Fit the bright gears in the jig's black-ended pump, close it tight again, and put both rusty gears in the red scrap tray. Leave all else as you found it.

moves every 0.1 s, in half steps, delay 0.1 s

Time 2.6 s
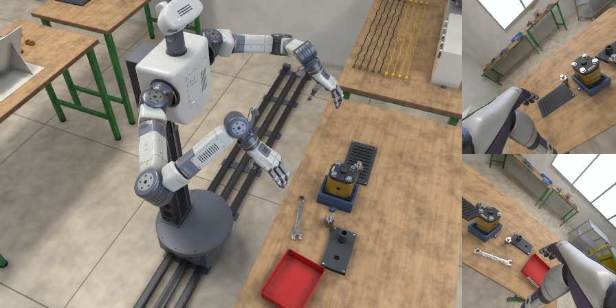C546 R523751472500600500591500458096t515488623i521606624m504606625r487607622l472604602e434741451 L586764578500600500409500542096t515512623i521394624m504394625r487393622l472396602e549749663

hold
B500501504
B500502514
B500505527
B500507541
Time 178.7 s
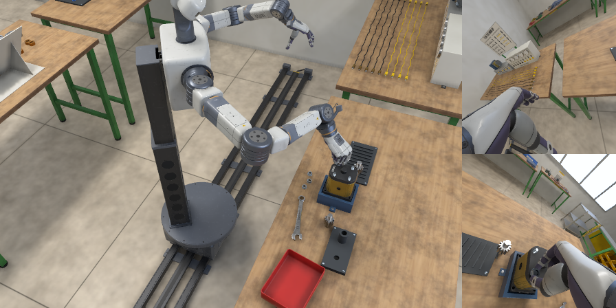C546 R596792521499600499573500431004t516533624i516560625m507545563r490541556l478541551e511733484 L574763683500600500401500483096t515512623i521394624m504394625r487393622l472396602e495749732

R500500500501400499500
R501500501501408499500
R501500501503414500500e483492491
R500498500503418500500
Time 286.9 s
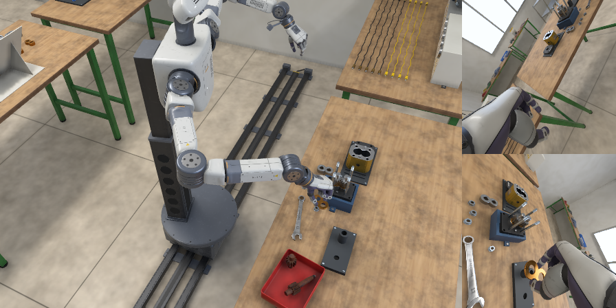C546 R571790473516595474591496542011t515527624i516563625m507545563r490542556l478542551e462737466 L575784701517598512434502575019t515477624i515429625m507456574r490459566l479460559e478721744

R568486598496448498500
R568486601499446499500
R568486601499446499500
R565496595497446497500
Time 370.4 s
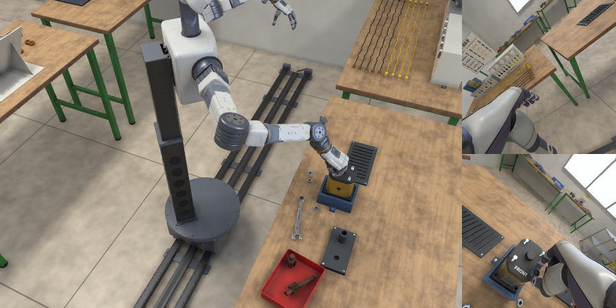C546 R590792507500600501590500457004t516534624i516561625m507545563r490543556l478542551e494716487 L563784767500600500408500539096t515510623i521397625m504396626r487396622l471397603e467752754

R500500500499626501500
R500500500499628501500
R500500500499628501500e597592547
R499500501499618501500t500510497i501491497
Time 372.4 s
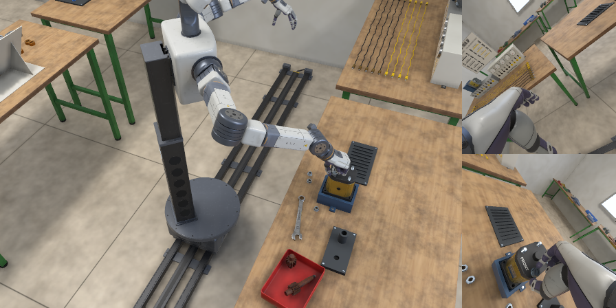C546 R590792507499600500598501520011t515528624i515566625m506542571r490541564l479539558e492712487 L563784767500600500408500539096t515510623i521397625m504396626r487396622l471397603e467752754

R501500499501432499500r500500502
R501500501501426499500m500501502l500500502
R501500501500420500500
R501500501500402500500
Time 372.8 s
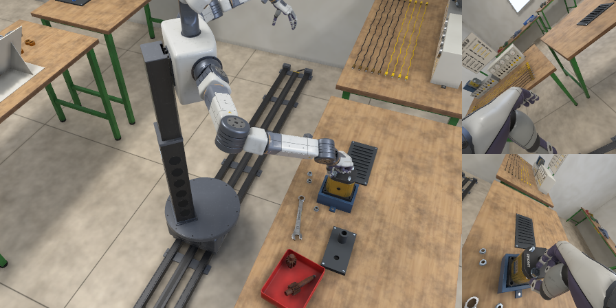C546 R590792507500600500582500557011t515528624i515566625m506543572r490540565l478539559e494719486 L563784767500600500408500539096t515510623i521397625m504396626r487396622l471397603e467752754

R501500501500388500500t500504500i501496500m500501501
R501502501500394500500
R501502501500416500500t500504500i501496500
R500500500499444501500t500503500i500496500
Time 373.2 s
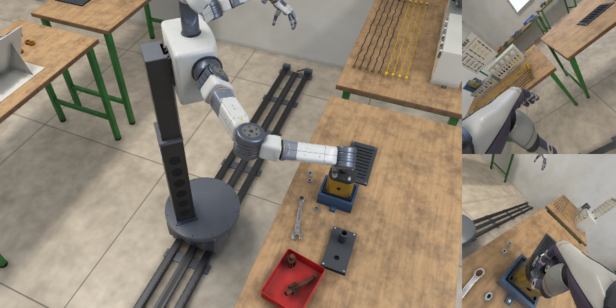C546 R590792507500600500528500596008t515531624i516563625m507544574r490541566l478539560e507731490 L563784767500600500408500539096t515510623i521397625m504396626r487396622l471397603e467752754

R499500499499468501500t500499500i500499500
Rt500505498i500495498l501500499
R499500499499504501500t500510497i501490497m500500497r500500497l501500497
R499500499499532501500t501513496i502487496
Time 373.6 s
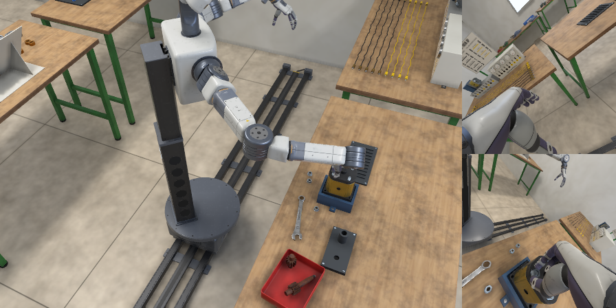C546 R590792508500600500501500600005t516532624i515561625m507544574r490540566l479539559e515736494 L563784767500600500408500539096t515510623i521397625m504396626r487396622l471397603e467752754

R499500499500560500500i502488496m500500497r500500497l501500497
R499500499500592500500t501513497i502487496m500500497r500500497l501500498
R499500499500612500500m500500497l501500498
R499500499500610500500t502513496m500500497r500500497l500500498
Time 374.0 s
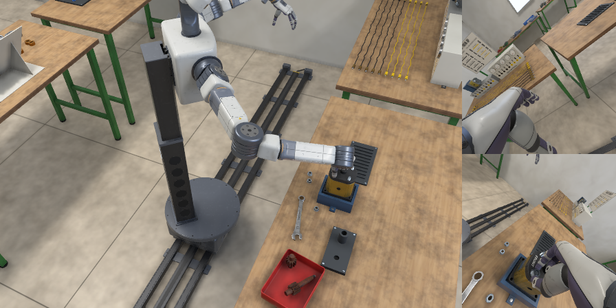C546 R590792508499600500536500593004t515533624i516560625m507544570r490540562l479539556e506730489 L563784767500600500408500539096t515510623i521397625m504396626r487396622l471397603e467752754

R499500499500594497500t502512496m500500497l500500498
R500502497499584499500m500500497r500501497l500500498
R500500497500576500500e473456500
R499500499500566500500m500500497r500501498l500501498
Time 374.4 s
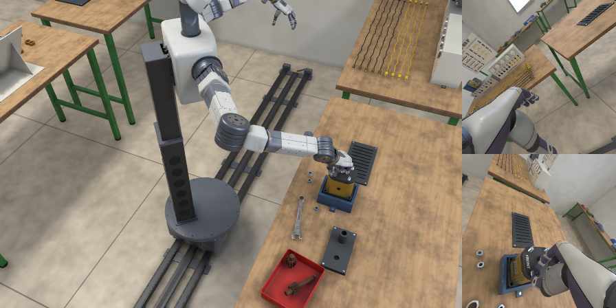C546 R590792507499600500590501544004t515534624i515561625m507544566r490541558l479539553e494717487 L563784767500600500408500539096t515510623i521397625m504396626r487396622l471397603e467752754

R499500499499560499500e501454510
R499502499499558499500
R497502500500560500500m500501499r499501499l500501499e503490503
R497502500500566500500e495532491
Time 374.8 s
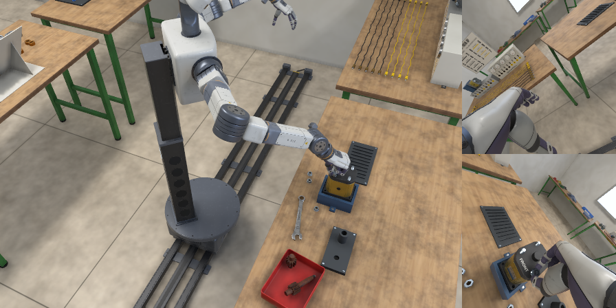C546 R590792507499600500600501505004t515534624i515561625m507544563r490541557l479540551e493709488 L563784767500600500408500539096t515510623i521397625m504396626r487396622l471397603e467752754

R499502499500572500500e500556489
R500500497500578500500
R499500499500596500500
R500502500499616501500
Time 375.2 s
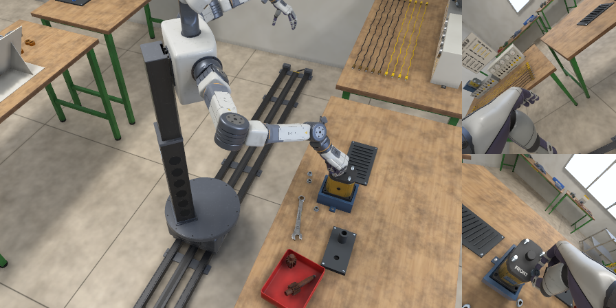C546 R590792507500600501590501457004t515534624i515561625m507545563r490542556l478541551e494716487 L563784767500600500408500539096t515510623i521397625m504396626r487396622l471397603e467752754

R500502500499626501500
R499500499499628501500
R499500499499630501500e593592545
R497500500500618503500t501510497i501491497r500501500
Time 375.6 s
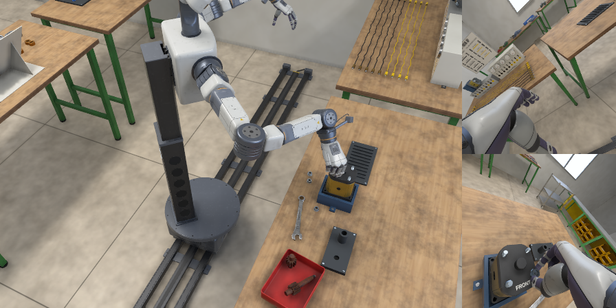C546 R590792507501600501527500404005t515533624i516560625m507545563r490542556l478541551e508732490 L563784767500600500408500539096t515510623i521397625m504396626r487396622l471397603e467752754

R499500501500572503500t500504499i500497499
R497500500499514501500t500499500i500502500r500499500
R497500500499458501500t501497500i500503500r500499500
R496500498500422500500t501496500i500504500
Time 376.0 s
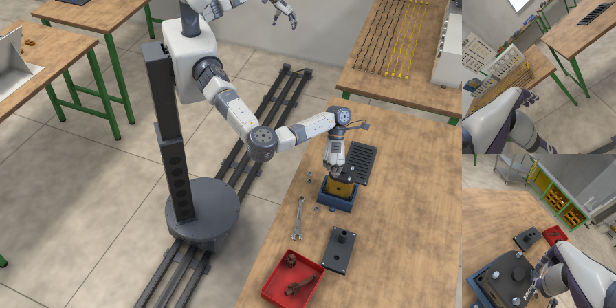C546 R590792507500600500490500400007t514531624i516561625m507545563r490542556l478541551e518741496 L563784767500600500408500539096t515510623i521397625m504396626r487396622l471397603e467752754

R499500499500394500500
R500500500500380500500
R499500501500372500500
R499498501503374500500i500501500m500499504r500499502l500499503
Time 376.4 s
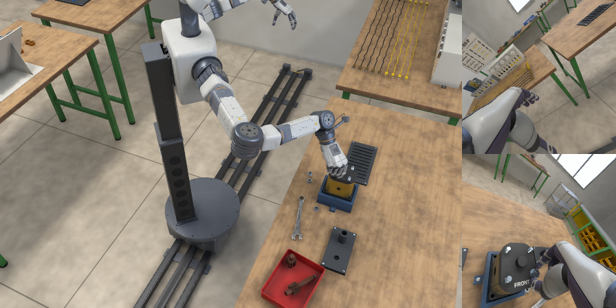C546 R590793507499600499558500419012t515528624i515565625m507545563r490542556l478541551e506730489 L563784767500600500408500539096t515510623i521397625m504396626r487396622l471397603e467752754

R499498501501392499500m499499506r500499506
R500498500503410497500m499500505l501499506
R500500500503422500500m500501504e479452503
R501498499503426500500m500501503r500500502l500500502
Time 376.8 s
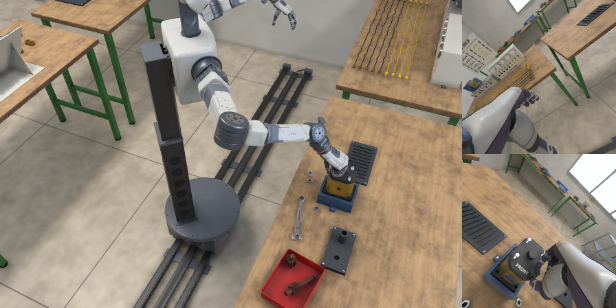C546 R589793507499600500597501475012t515528624i516566625m506544568r490541562l478540556e494716487 L563784767500600500408500539096t515510623i521397625m504396626r487396622l471397603e467752754

R503498500501434499500m500500502r500500502l500500502
R503498500502438496500m500500502r500500502
R501500499501440499500m500500502r500500502
R503500497501438499500r500500502l501500501
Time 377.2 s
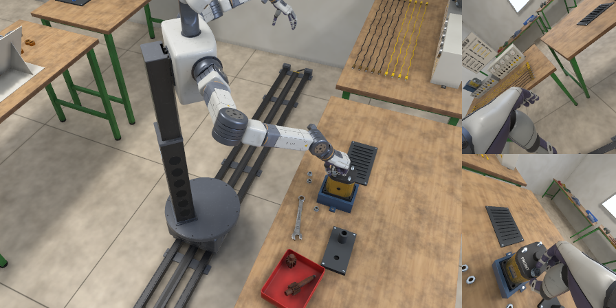C546 R590793507499600500598501520012t515528624i516566625m506545571r490541564l478540558e492712487 L563784767500600500408500539096t515510623i521397625m504396626r487396622l471397603e467752754

R501500499500432500500m500500501
R501500501501426499500m500499501
R501498501501420499500
R501500501500402500500m500499501
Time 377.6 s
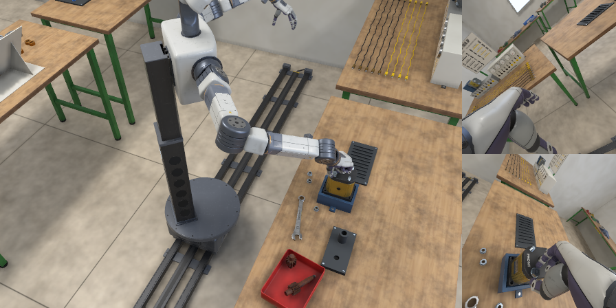C546 R590793507499600500582501557012t515528624i516566625m506544573r490541566l479539559e495719486 L563784767500600500408500539096t515510623i521397625m504396626r487396622l471397603e467752754

R501500501500388500500t500504500i500495500m500500501
R501500501500394500500
R501502501500416500500t500504500i500495500
R500502500499444501500t500503500i500496500
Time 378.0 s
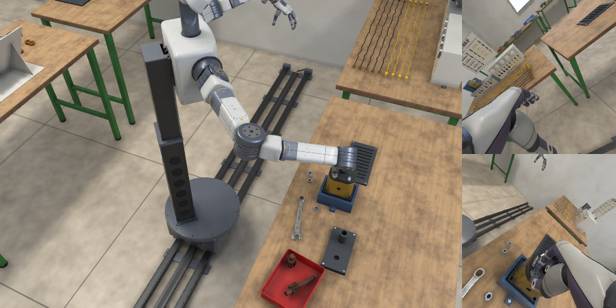C546 R590792507500600501521499598007t515531624i516562626m507544574r490541566l479540559e508732490 L563784767500600500408500539096t515510623i521397625m504396626r487396622l471397603e467752754

R497500500499468501500t500499500i500499500
R496500498499486501500t500505498i501494498m500500499r500500499
R499500499t501511497i502489496m500500497r500500497l500500498
Rt501514496i502486495
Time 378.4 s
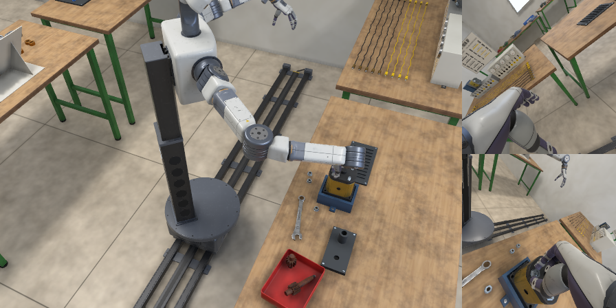C546 R590792508500600500500500600006t515531624i515561626m507544574r490541566l479540559e515736494 L563784767500600500408500539096t515510623i521397625m504396626r487396622l471397603e467752754

Rm500500497r500500497l501500497
Rm500500497r500500497
R499500499m500500497l501500498
R499500499500504500500m500500497r500500497l500500498
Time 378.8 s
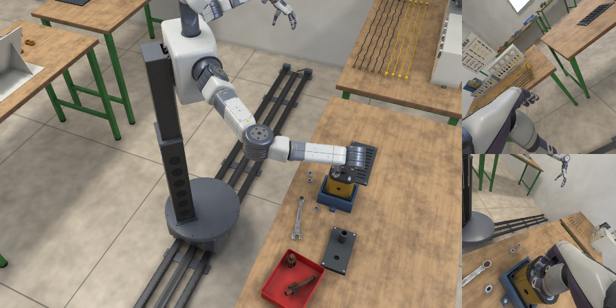C546 R590792508500600500500500600004t515533624i516560625m507544569r490540561l479540556e515737494 L563784767500600500408500539096t515510623i521397625m504396626r487396622l471397603e467752754

R499500499500520500500m500500497l500500498
R499500499500546500500
R500500497500576500500m500500497r500501497l500501498
R500500497499604499500
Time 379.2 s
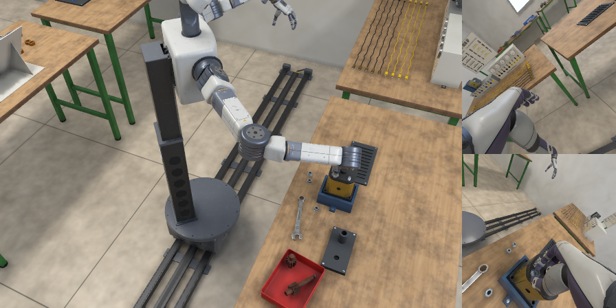C546 R590792508499600500514500599004t515533624i516560625m507544566r490540559l479540554e511734492 L563784767500600500408500539096t515510623i521397625m504396626r487396622l471397603e467752754

R500500497499612499500m500500497
R497500497501602499500t502512496m500501498r500501499l500501499
R499502496501588499500
R499500496500580500500e469454499
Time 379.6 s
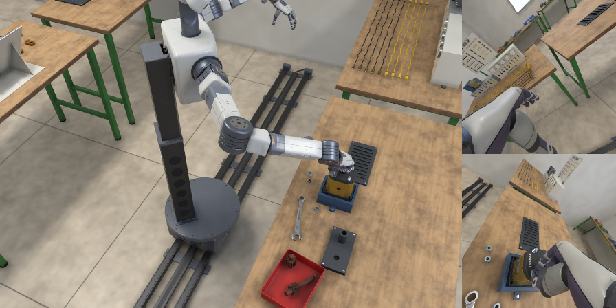C546 R590793508499600500579501562004t514534624i516560625m507545563r490542557l478541551e497721487 L563784767500600500408500539096t515510623i521397625m504396626r487396622l471397603e467752754

R500500497499570499500r499501499
R499500499499560499500e497452508
R499500499500558500500
R499500499500556500500e504472507
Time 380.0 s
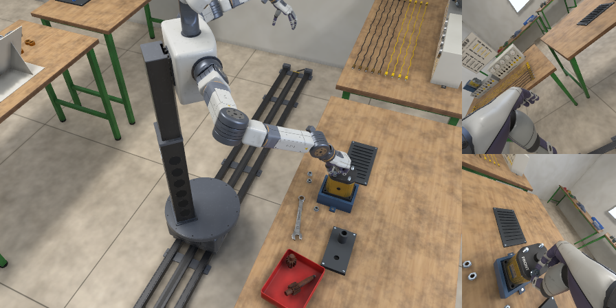C546 R590793507499600500598501520004t515534623i515561625m507545563r490542556l478542551e493712487 L563784767500600500408500539096t515510623i521397625m504396626r487396622l471397603e467752754

R497502500500562500500e499508499
R496500498500566500500e498538491
R499500499499572499500e500554489
R499500499497580500500
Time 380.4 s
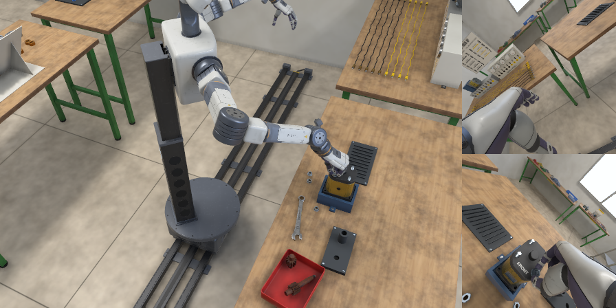C546 R590793508499600501597501478004t515534623i515561625m507545563r490542556l478542551e493711487 L563784767500600500408500539096t515510623i521397625m504396626r487396622l471397603e467752754

R499500499499600501500
R499500499499618501500
R500500500499626501500
R499500499499628501500
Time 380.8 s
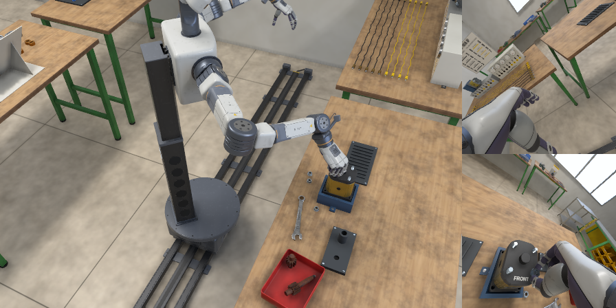C546 R590793507500600501560500420004t515533624i516560625m507545563r490542556l478542551e500724488 L563784767500600500408500539096t515510623i521397625m504396626r487396622l471397603e467752754

R499500499499628501500
R497500500499606501500t501508498i501492498e577570549
R497500503500556503500t500502500i500499500
R497500503500498503500t501499500i500502500
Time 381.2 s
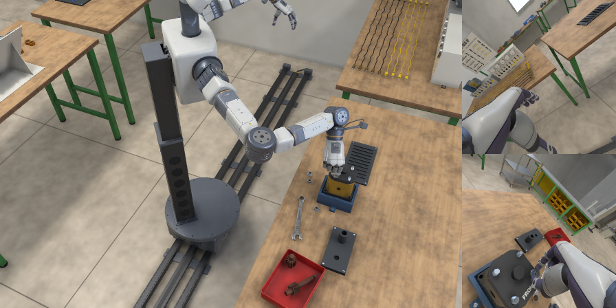C546 R590793507501600500487500401005t515532624i516560625m507545563r490542556l478542551e517741496 L563784767500600500408500539096t515510623i521397625m504396626r487396622l471397603e467752754

R497500500500446500500t501497500i500504500
R497500497500412500500
R499500499500388500500t500498500
R500500500500376500500
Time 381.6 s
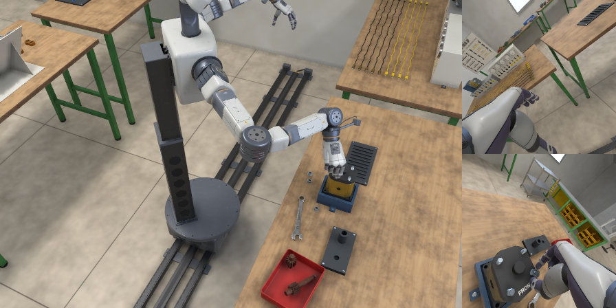C546 R590793507500600500525500403011t515529624i516564625m507545563r490542556l478542551e513737493 L563784767500600500408500539096t515510623i521397625m504396626r487396622l471397603e467752754

R499500501501370499500
R499498501503376500500i500501500m500500501r500500501e421412483
R499498501501396499500m500500502r500499502l500499502
R500500500501412499500e469444502
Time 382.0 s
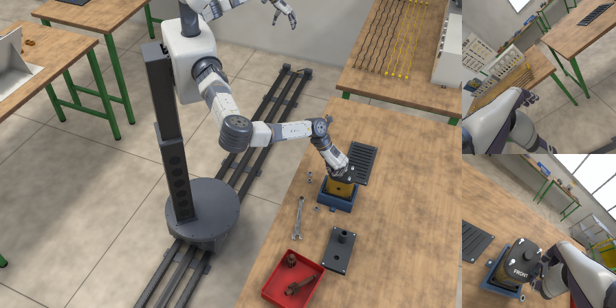C546 R589793507498600500589501454011t515529624i516565625m507545563r490542556l478542551e497719487 L563784767501600500408500539096t515510623i521397625m504396626r487396622l471397603e467752754

R501500499501424499500m500499501
R501498499501432499500e498464507
R503498500503438497500
R501498499501440499500
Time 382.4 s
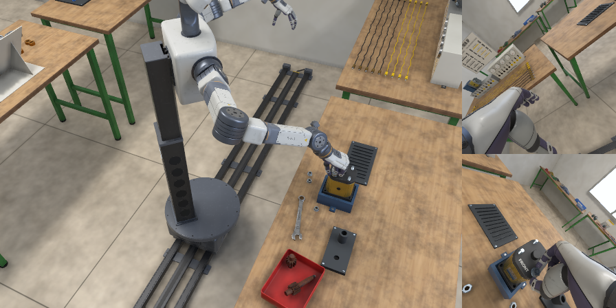C546 R589793507499600499600501497011t515529624i515566626m507545564r490541558l478541553e493711487 L563784767500600500408500539096t515510623i521397625m504396626r487396622l471397603e467752754

R501500499501442499500
R501502499500438500500m500500502r500500502l501500502
R503500500500430500500t500499500i499500500m499500504r500499504l501498503
R501500501501424499500r500500504l501498503
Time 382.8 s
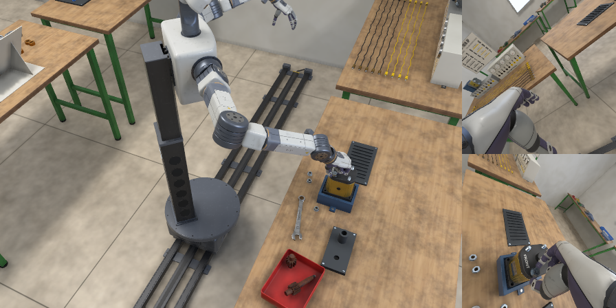C546 R590793507499600500591501542011t515529624i516565626m507544566r490541559l478540554e493715487 L563784767500600500408500539096t515510623i521397625m504396626r487396622l471397603e467752754

R500500503501416499500i500501500m500500502r500500504l501499503
R501500501500400500500m500498504
R501500501500390500500t500504501i501494500m500499506r500499504l500500503
R501500501501400501500i500495500
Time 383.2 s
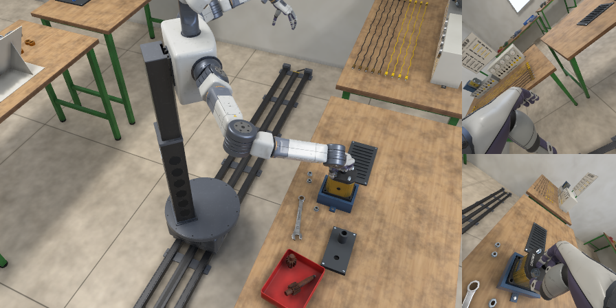C546 R590793507500600500550500587012t515528624i515566626m506543570r490541564l479539558e500725487 L563784767500600500408500539096t515510623i521397625m504396626r487396622l471397603e467752754

R500502500501420501500t500504500i500494500m500501503
R500502500499448501500i500497499
R497500500499472501500t500507498i501493498m500500499r500500499l501501499
Rt501512496i502488496m500500497r500500497l501500497
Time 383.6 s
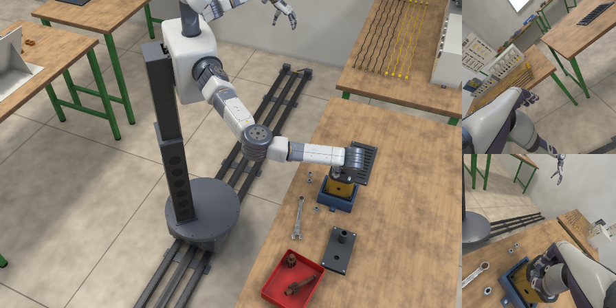C546 R590793508500600501503499600006t516531625i515561626m506543574r490540566l478539560e514736493 L563784767500600500408500539096t515510623i521397625m504396626r487396622l471397603e467752754

R499500499499510501500t501515495i502486495l501500497
R499500499497538500500m500500497r500500497l501500497
R499500499497568500500m500500497r500500497l501501497
R499500499499596499500m500500497r500500497
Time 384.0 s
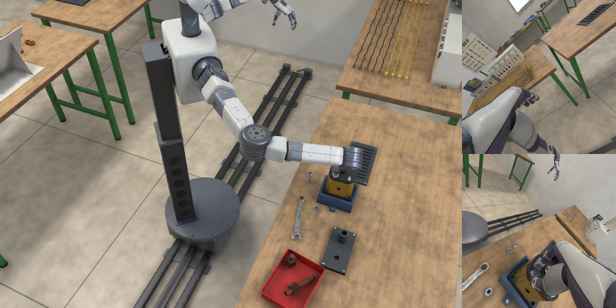C546 R590793508499600500516500599004t515533624i516560625m506544571r490540563l479539556e512735492 L563784767500600500408500539096t515510623i521397625m504396626r487396622l471397603e467752754

R499500496500612500500m500500497r500500497l500500498
R499500496501606499500m500500497r500501497l500500498
R499500496500592500500
R499500496499582499500t503513496m500500497r500501498l500501498e462450497
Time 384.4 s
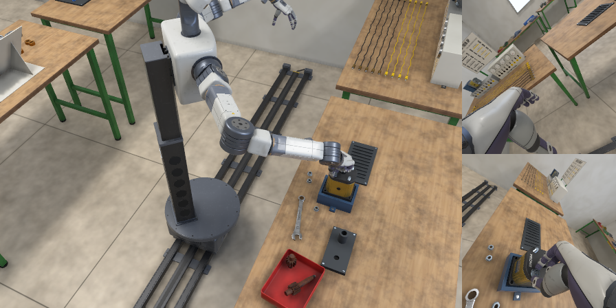C546 R590793508499600500576501565003t514534624i516560625m507544567r490540559l479540553e498722487 L563784767500600500408500539096t515510623i521397625m504396626r487396622l471397603e467752754

R499500499499574499500
R497500497500566497500
R497500497500560500500m500501498r500501499l500501499
R497500500500558500500e504470507
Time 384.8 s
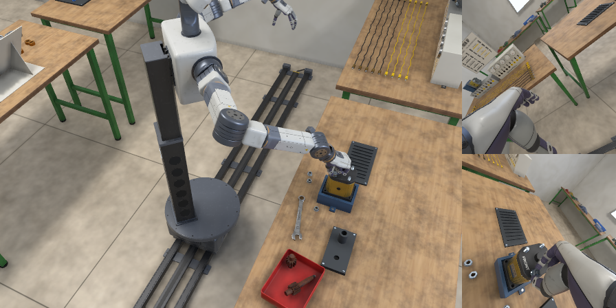C546 R590793507499600500597500522003t515534624i515561625m507544564r490541557l479541552e493713487 L563784767500600500408500539096t515510623i521397625m504396626r487396622l471397603e467752754

R497500500499562501500e500500500
R497500500500568500500t502512496r499501499e496530493
R499500499499572499500e502552490
R499500499499580499500
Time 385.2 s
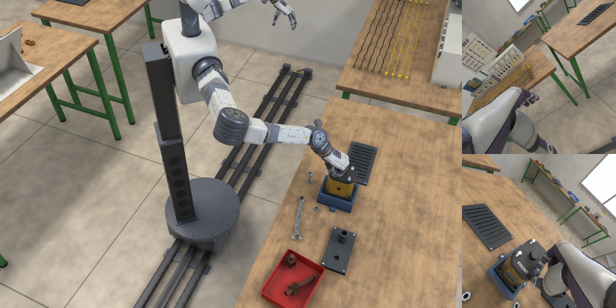C546 R590793508499600501598501479004t515534624i515561625m507545563r490542556l478541551e493712487 L563784767500600500408500539096t515510623i521397625m504396626r487396622l471397603e467752754

R499500499499598501500
R500500500499616501500
R500500500499626501500
R500500500499628501500
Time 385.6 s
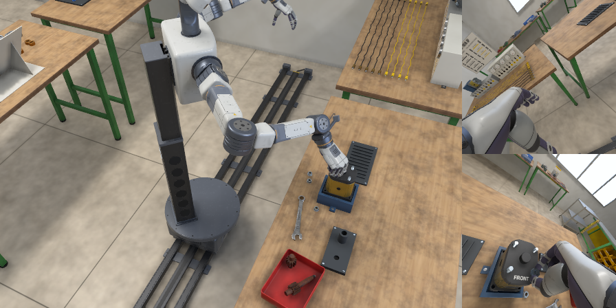C546 R590793507500600501562501422004t516534624i516560625m507545563r490542556l478542551e500723487 L563784767500600500408500539096t515510623i521397625m504396626r487396622l471397603e467752754

R499500499499628501500e596586548
R499500501497612503500t501509498i502491498
Rt500503500i500498500
R499500501499504501500t501499500i500502500
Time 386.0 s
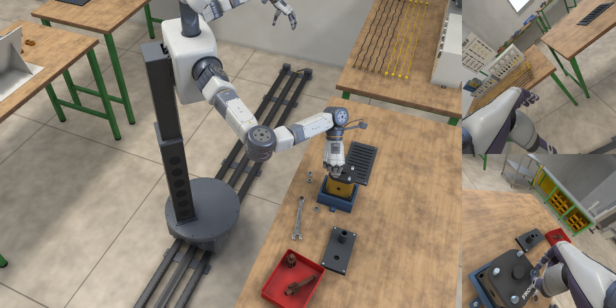C546 R590793507500600500487500401005t515532624i516560625m507545563r490542556l478542551e517739495 L563784767500600500408500539096t515510623i521397625m504396626r487396622l471397603e467752754

R497500500500448500500t501497500i499504500
R496500498500414500500t501497499
R499500499500390500500i500502500
R500500500501378501500t500499500
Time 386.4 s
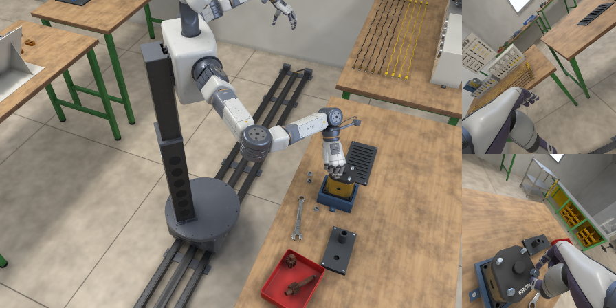C546 R590793507500600500524500403010t516529624i515564626m507545563r490542556l478542551e513737493 L563784767500600500408500539096t515510623i521397625m504396626r487396622l471397603e467752754

R500498500501372501500
R500498503503376500500m500500501r500500501
R501500504503394497500l500500501
R501500499503412497500m500498503r500499502l500499503e463448498
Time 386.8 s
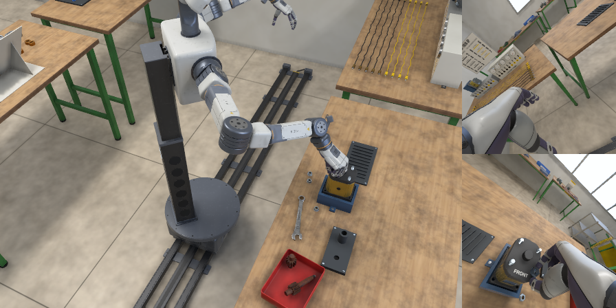C546 R589793507498600500583501445011t516529624i515565626m507545563r490542556l478542551e497721487 L563783767501600500408500539096t515510623i521397625m504396626r487396622l471397603e467752754

R501500499501420499500i500500499m500499503l501498502
R501500499501428499500r500500502l500500501e497468506
R501500499501436499500r500500501l500500501
R502498496501442499500m500500501r500500501
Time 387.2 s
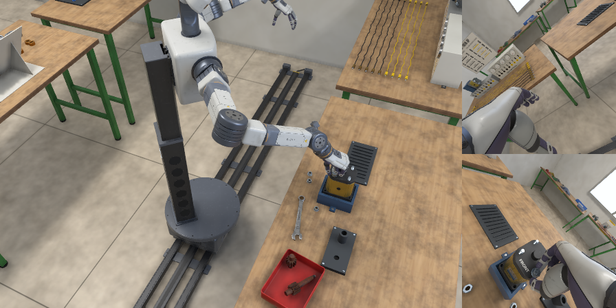C546 R590793507499600500600501503011t516529624i516565625m507544566r490541559l478541553e492713487 L563784767500600500408500539096t515510623i521397625m504396626r487396622l471397603e467752754

R501498499501440499500
R500500500500436500500t500499500i500500501m500500502r500500502l501500501
R501502501500428500500m500500505r500500503l501500502
R501502501501424499500i499500500r500501503l500500503
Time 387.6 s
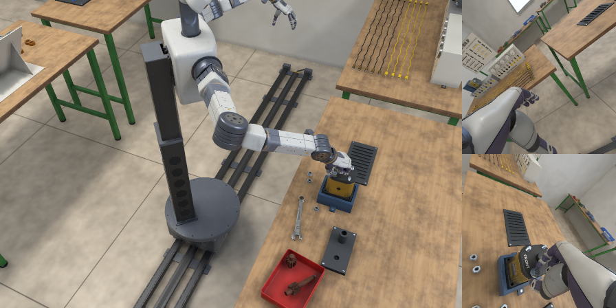C546 R590793507499600500590501543011t516528624i516566625m507543568r490541561l478540555e493716486 L563784767500600500408500539096t515510623i521397625m504396626r487396622l471397603e467752754

R501500501501414499500m499500505r500500502
R501500501500398500500m499500502r500500502l500500502
R501500501500390500500t499504500i500496500m500500502r500498503l501499503
R501502501500402500500r500499503
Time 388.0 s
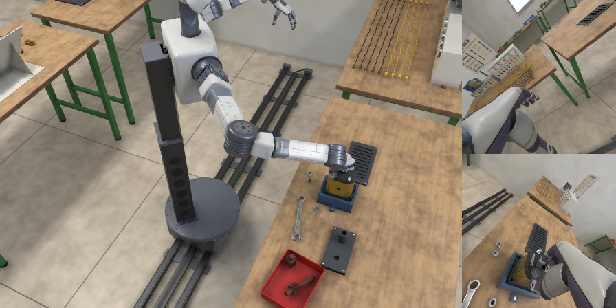C546 R590793507500600500547500588011t516528624i515566625m506543573r490541564l478540558e501726488 L563784767500600500408500539096t515510623i521397625m504396626r487396622l471397603e467752754

R500502500500424500500t500504500i501496500
R499500501499452501500t500504500i500496500
R497500500499472501500t500504500i500498500
R497500500499488501500t500503499i500496499r500500499l500500499
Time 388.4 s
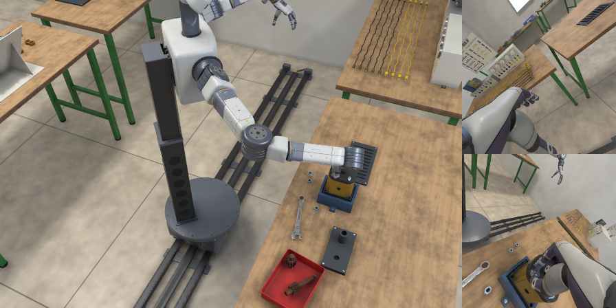C546 R590793508500600501503499600006t515532624i515562626m507543574r490540566l479539560e514736493 L563784767500600500408500539096t515510623i521397625m504396626r487396622l471397603e467752754

Rt501509497i502491497m500500497r500500497l500500497
R500500500t501513495i502487495l501500497
Rm500500497r500500497
Rt501513496i502487496m500500497r500500497l501501498
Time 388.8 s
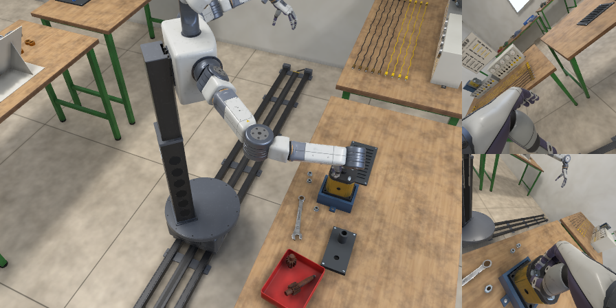C546 R590793508500600500500500600004t515533624i516560625m507543571r490540563l479539557e515737494 L563784767500600500408500539096t515510623i521397625m504396626r487396622l471397603e467752754

R499500499500502500500m500500497l501500498
R499500499500506500500m500500497r500500497l500500498
R499500499500528500500m500500497l500500498
R500500500500554500500m500500497r500501497l500500498
